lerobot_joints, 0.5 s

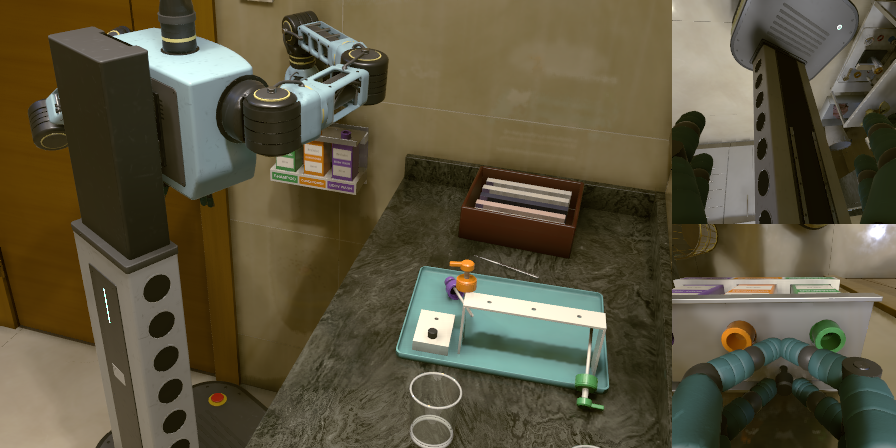R joints 90 -6 -87 72 -95 90 139, 450 121 954, 8 4 -100, -48 88 0, 0, tips 19 -7 128, 19 4 127, -19 13 130, -19 -13 130. L joints -41 40 10 137 -112 106 -31, 155 229 790, -41 -39 -82, 54 -83 13, 112, tips 19 66 131, 19 -66 131, -19 -66 131, -19 66 131. Torso joints 668. Base. Camera -650 -1152 1644, 59 63 -51, 73 -68 1
{"right_j1.pos": 90.2, "right_j2.pos": -6.0, "right_j3.pos": -86.9, "right_j4.pos": 71.8, "right_j5.pos": -94.6, "right_j6.pos": 89.8, "right_j7.pos": 139.2, "right_grip.pos": 0, "right_thumb_x.pos": 18.5, "right_thumb_y.pos": -7.3, "right_thumb_z.pos": 128.1, "right_index_x.pos": 18.6, "right_index_y.pos": 3.8, "right_index_z.pos": 127.5, "right_middle_x.pos": -18.6, "right_middle_y.pos": 13.3, "right_middle_z.pos": 130.4, "right_ring_x.pos": -18.6, "right_ring_y.pos": -12.9, "right_ring_z.pos": 130.4, "left_j1.pos": -40.6, "left_j2.pos": 39.5, "left_j3.pos": 9.7, "left_j4.pos": 137.4, "left_j5.pos": -111.7, "left_j6.pos": 105.7, "left_j7.pos": -31.3, "left_grip.pos": 100, "left_thumb_x.pos": 18.6, "left_thumb_y.pos": 66.1, "left_thumb_z.pos": 131.0, "left_index_x.pos": 18.6, "left_index_y.pos": -66.1, "left_index_z.pos": 131.0, "left_middle_x.pos": -18.6, "left_middle_y.pos": -66.1, "left_middle_z.pos": 131.0, "left_ring_x.pos": -18.6, "left_ring_y.pos": 66.1, "left_ring_z.pos": 131.0, "t1.pos": 668.2, "forward.pos": 0.0, "left.pos": 0.0, "turn_left.pos": 0.0}

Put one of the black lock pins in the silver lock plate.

{"right_j1.pos": 89.7, "right_j2.pos": -6.0, "right_j3.pos": -87.3, "right_j4.pos": 71.7, "right_j5.pos": -94.9, "right_j6.pos": 89.3, "right_j7.pos": 139.2, "right_grip.pos": 0, "right_thumb_x.pos": 18.5, "right_thumb_y.pos": 3.7, "right_thumb_z.pos": 121.7, "right_index_x.pos": 18.6, "right_index_y.pos": -14.1, "right_index_z.pos": 114.8, "right_middle_x.pos": -18.6, "right_middle_y.pos": -14.7, "right_middle_z.pos": 114.8, "right_ring_x.pos": -18.6, "right_ring_y.pos": 14.9, "right_ring_z.pos": 114.8, "left_j1.pos": -40.5, "left_j2.pos": 39.5, "left_j3.pos": 9.6, "left_j4.pos": 137.4, "left_j5.pos": -111.7, "left_j6.pos": 105.7, "left_j7.pos": -31.3, "left_grip.pos": 100, "left_thumb_x.pos": 18.6, "left_thumb_y.pos": 66.1, "left_thumb_z.pos": 131.0, "left_index_x.pos": 18.6, "left_index_y.pos": -66.1, "left_index_z.pos": 131.0, "left_middle_x.pos": -18.6, "left_middle_y.pos": -66.1, "left_middle_z.pos": 131.0, "left_ring_x.pos": -18.6, "left_ring_y.pos": 66.1, "left_ring_z.pos": 131.0, "t1.pos": 668.1, "forward.pos": 0.1, "left.pos": 0.1, "turn_left.pos": 0.0}
